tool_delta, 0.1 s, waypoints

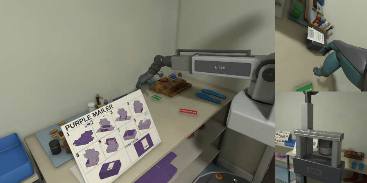R 37 555 1092, 4 98 18, -99 7 -13, 54, tips 15 13 122, 24 82 123, 6 82 123, -9 32 78, -18 32 70. Base. Camera 675, -1 46 89, 100 2 0

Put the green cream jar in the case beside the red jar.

R576561479498505490501t500500500i500500500m500499500r500500499l501500500 B500499500
